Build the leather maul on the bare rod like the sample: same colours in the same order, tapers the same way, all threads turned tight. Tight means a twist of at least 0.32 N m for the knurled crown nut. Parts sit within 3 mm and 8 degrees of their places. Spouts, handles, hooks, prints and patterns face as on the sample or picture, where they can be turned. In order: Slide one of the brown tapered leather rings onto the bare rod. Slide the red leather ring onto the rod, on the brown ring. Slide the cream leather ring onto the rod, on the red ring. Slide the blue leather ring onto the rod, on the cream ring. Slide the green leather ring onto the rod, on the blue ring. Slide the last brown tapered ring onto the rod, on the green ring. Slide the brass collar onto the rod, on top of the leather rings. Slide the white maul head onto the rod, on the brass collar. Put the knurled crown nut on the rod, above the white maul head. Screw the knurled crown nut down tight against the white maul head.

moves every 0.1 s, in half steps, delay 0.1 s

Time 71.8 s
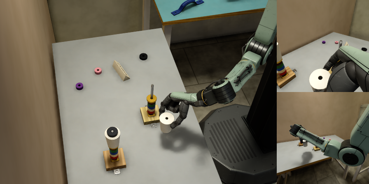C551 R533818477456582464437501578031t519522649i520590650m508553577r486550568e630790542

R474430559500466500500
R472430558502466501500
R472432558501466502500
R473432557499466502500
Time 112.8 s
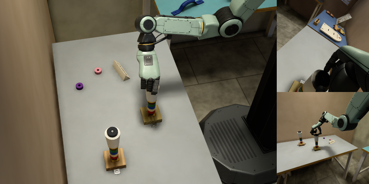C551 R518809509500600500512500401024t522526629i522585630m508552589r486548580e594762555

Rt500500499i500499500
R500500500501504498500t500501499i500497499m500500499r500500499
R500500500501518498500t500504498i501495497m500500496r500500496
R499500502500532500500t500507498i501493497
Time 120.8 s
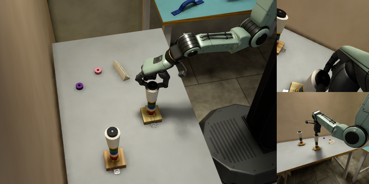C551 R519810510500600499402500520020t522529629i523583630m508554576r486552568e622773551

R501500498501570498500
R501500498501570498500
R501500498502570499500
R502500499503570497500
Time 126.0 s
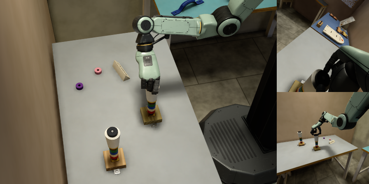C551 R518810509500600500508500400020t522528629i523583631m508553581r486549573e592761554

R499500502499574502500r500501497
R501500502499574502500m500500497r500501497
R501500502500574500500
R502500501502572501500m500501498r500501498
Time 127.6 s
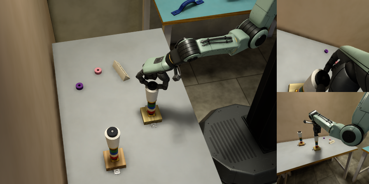C551 R519810510500600499409500542020t522529629i523583631m508554576r486551568e620772548

R501498496502574499500
R501500496502576499500
R501498498502568499500t501503499i501496499
R501498498503552497500t500501500i500499500
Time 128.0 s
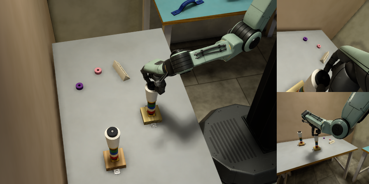C551 R519810509499600499445500584020t522529629i523583631m508554576r486551568e610766538

R501498498501534496500t500499500i500501500
R502498501501516498500
Rt500498500
Ri500501500
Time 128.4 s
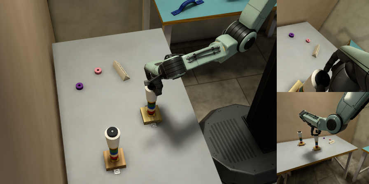C551 R520810509500600500465500594023t522528629i523584631m508554576r486551568e603762533

Rt500495499i499504499
Rt500495499i499506499m500499506r500498505
Rt500497500i500504500m500499507r500499506
R500500500500496500500t500500501i500501500m500500507r500499507
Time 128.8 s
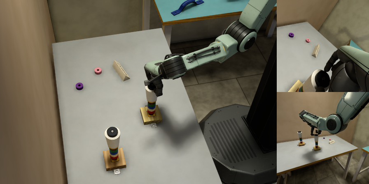C551 R520809509500600500464500593030t522522628i522589630m508553579r486549571e603762533

R500500500500484500500t500501500m500500507r500499507
R500500500500468500500t500501500m500499506
R499500502500452500500
R499500502500442500500r500500501
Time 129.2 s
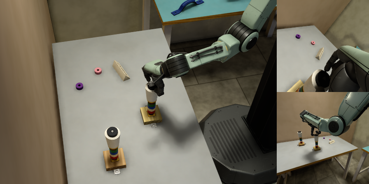C551 R519810509500600500449500586029t522523629i522589630m508552588r486548579e606764535

R499500502498438499500m500500501
R499500502498436499500r500500501
R499500502499436502500
R499500502499436502500
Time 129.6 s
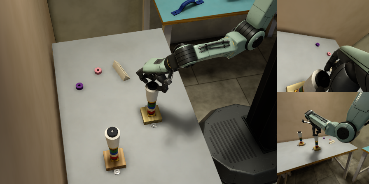C551 R519809509501600500415501553028t522523629i522589630m508552589r486548580e615769543

R498500501498436501500
R498500499498440499500t500501500i500498500
R500500500500448500500t500504500i500495500
R500502500499460502500t500504500
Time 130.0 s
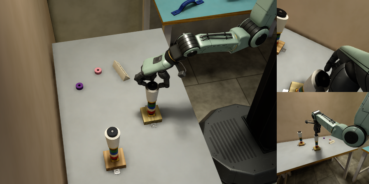C551 R519809509501600500400501509027t522524629i522588630m508552589r486548580e622773551

R498500501498474501500t500505500i500495500
R500500500498486499500i500495500
R500500500500498500500t500501499i500498499r500500499
R500502500500510500500t501503498i501496498m500500497r500500497
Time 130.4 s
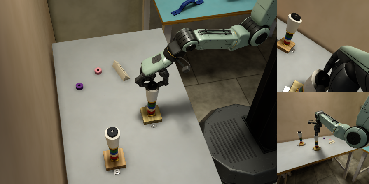C551 R519809509500600500400500491021t522527629i522584631m508552589r486548580e623773554

R500502500500526500500t500506498i501494497m500499496r500500496
R502500501500540500500m500500496r500500496
R502500501500552500500t500507498i501493498m500500496r500500497
R501500498500560500500m500500496r500500497
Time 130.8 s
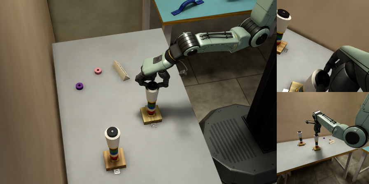C551 R519810510500600500401500514020t522528628i523583630m508552585r486548575e622773552

R501500498500562500500m500500496r500501497
R501500498502564499500i501492498m500500496r500501497
R500500500502564499500m500500496r500501497
R501500498500564500500
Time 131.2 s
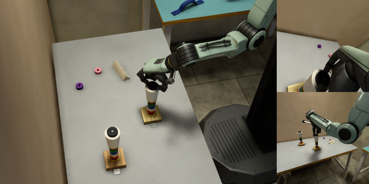C551 R519810509500600500419500558019t522529628i523583630m508552580r486549571e617770545

R501500498500564500500m500501498r500501497
R500500500501560498500t501504499i501495499r500501499
R500500500501550498500t500501500i500499500m500500501r500500501
R500500500501536498500t500499500i500501500r500499502
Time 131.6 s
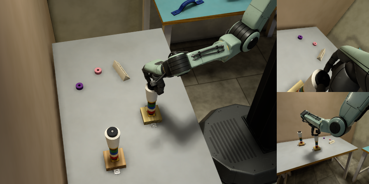C551 R519810509499600499453500588020t522529629i523583631m508553577r486551569e607765536

R500500500501518498500
R500500500t500499500
Rt500499500i500501500
Rt500496500i500504499
Rt500494500i499505499
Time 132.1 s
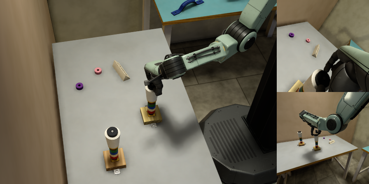C551 R520810509500600500464500593022t522527629i523585631m508552578r486550570e603762533

Rt500496500i499503500m500500501r500500501
R500500500500492500500t500499500m500500506r500499505
R500498500500480500500t500501500m500500507r500499507
R501500502500462500500m500500507r500499506
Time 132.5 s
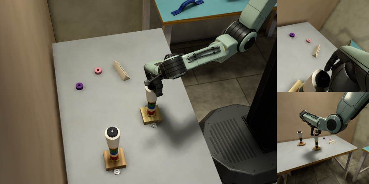C551 R519810509500600500462500593029t522522629i522589630m508552581r486549572e604762533

R499500502500444500500m500500505r500500504
R499500502500432500500
R499500502500430500500m500500502
R499500502499430502500
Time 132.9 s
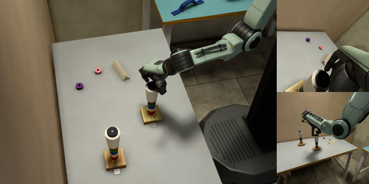C551 R519809509501600500430500571028t522523629i522589630m508552588r486548579e612768540

R498500501498428501500r500500501
R498500501498430499500
R498500501498432499500
R498500499498432501500
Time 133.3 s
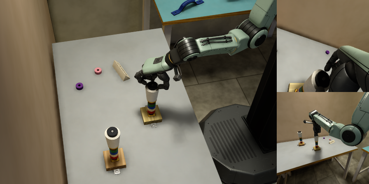C551 R519809509501600501403501525028t522523629i522589630m508552589r486548580e620772549

R500500500498434501500
R498500499498436501500
R498502499498438499500
R498500499498438499500
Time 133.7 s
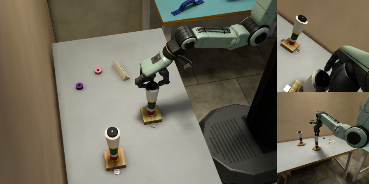C551 R519809509500600500403500475028t522523629i522589630m508552589r486548580e623773555

R498500499498436499500
R498502501500436500500
R498500499500434500500
R498500499499432498500
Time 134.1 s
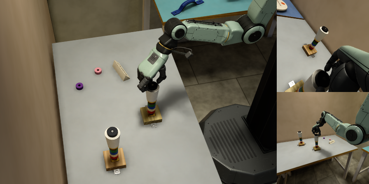C551 R518810509500600500426500433028t522523629i522589630m508552589r486548580e618772556

R498500499499430498500
R499500498498428499500
R501500498500438500500
R500500500501452498500i500499500
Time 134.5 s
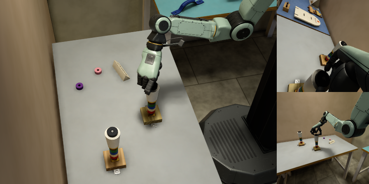C551 R518810509500600500470500404028t522523629i522589630m508552589r486548580e605768556

R500500500501466498500t500503500i500496500
R500500500501478498500t500507500i501493500
Rt500510500i501491500
R500500500500500500500t500511500i501490500
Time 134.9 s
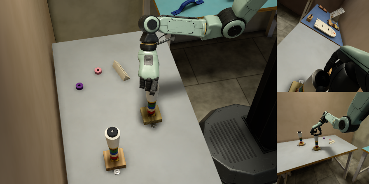C551 R518810509500600500498500400023t522526629i522585630m508552589r486548580e597764555

R500502500500508500500t501503498i501495498m500500499r500500499
R502502501500516500500t502511495i503487493m500500497r500500496
R500502500500526500500t503520491i504479489m500500496
R500500500500534500500t502522492m500500496r500500496
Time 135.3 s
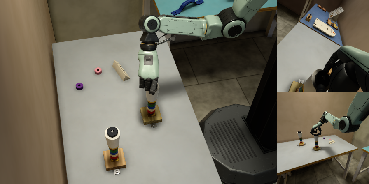C551 R518810509500600500493500400019t522529629i523582630m508552588r486548578e598764556

R501500502500544500500t502524491i504477489m500500496r500500497
R501500502500550500500m500500496r500500497
R502500501500554500500m500500496r500501497
R502500501500554500500m500500496r500501497
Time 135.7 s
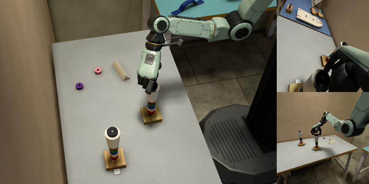C551 R518810509501600500462500407019t522529629i523582630m508552582r486549574e607768557

R502500501502554501500
R502500501502552501500m500501497r500501497
R502500501501548502500
R502500501501544502500
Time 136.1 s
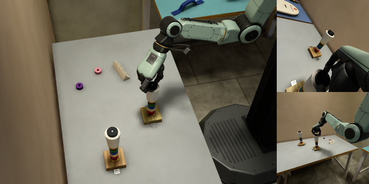C551 R518810509501600500429500430019t521529629i523582630m508552578r486550570e617772557

R502500501500540500500t504524490m500501498r500501498
R500500500500534500500
R500500500502530501500
R502500501502526499500
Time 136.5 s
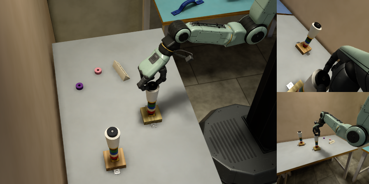C551 R518810509500600499411500454019t521530629i523582630m508554576r486551567e622773556

R500500500501522498500
R500500500500520500500
R500500500502514501500
hold
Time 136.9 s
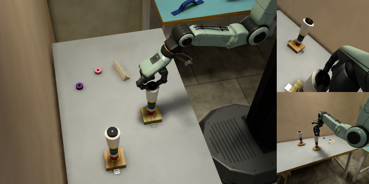C551 R519810509500600499405500470019t520530629i523582631m508554575r486551567e623773555

R500500500500502500500
hold
hold
R500500500501510498500
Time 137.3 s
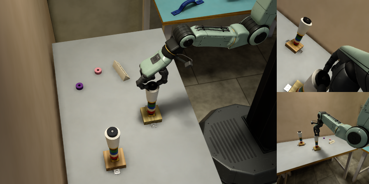C551 R519810509500600500404500472019t520530629i523582631m508554575r486551567e623773555

R500500500501520498500
R500500500500524500500
R502500501502526501500t507524490
R502500501502526501500
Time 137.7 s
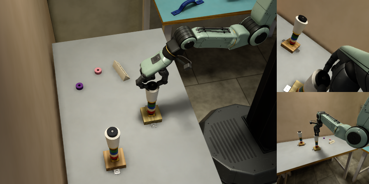C551 R519810509500600499402500482019t519530629i524582631m508554575r486551567e623773554

R500500500501526498500
R500500500501518498500
R500500500500510500500
hold
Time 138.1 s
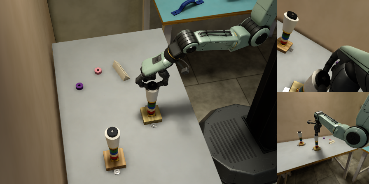C551 R519810509500600500400500498019t519530629i524582631m508554575r486551567e623773553

hold
R500500500501512498500
R500500500501524498500
R500500500500528500500t509524490
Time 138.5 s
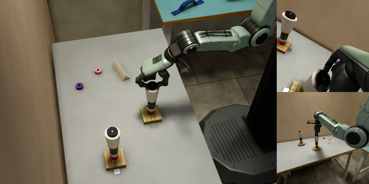C551 R519810509500600500400500502019t519530629i524582631m508554575r486551567e623773553

R502500501500528500500
hold
R500500500502508501500
hold
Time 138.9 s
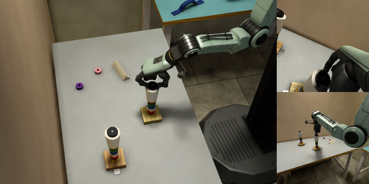C551 R519810509500600499401500517019t518530629i524582631m508554575r486551567e622773551

hold
R500500500501514498500
R500500500501526498500t511524490
R500500500500530500500
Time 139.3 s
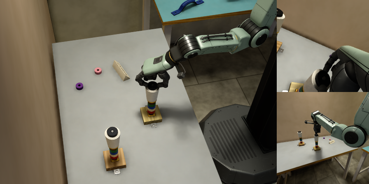C551 R519810509500600500402500520019t518530629i524582631m508554575r486551567e621772550

R500500500500528500500
R500500500500518500500
hold
hold
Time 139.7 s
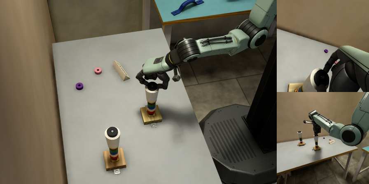C551 R519810510500600500407500536019t520529629i524581630m508554575r486551567e620772548

Rt507519493i502483493
Rt503507498i501494498
Rt500499500i501500500
Ri500501500
Rt500499500
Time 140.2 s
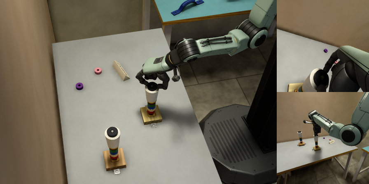C551 R519810510500600500407500537020t520529629i524582631m508554575r486551567e619772548

R501502498t501499500i500501500
Rt501496500i500503500
Rt501492501i499508499m500499504r500499504
Rm500498508r500497507
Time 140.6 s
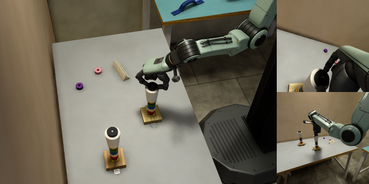C551 R519810509500600500407500537025t520525629i524585631m508554575r486551567e619772548

Rt501498500i499503500m500498509r500497508
R500498500t501502499m500500507r500499507
R500488500m500501506r500500505
R500474500
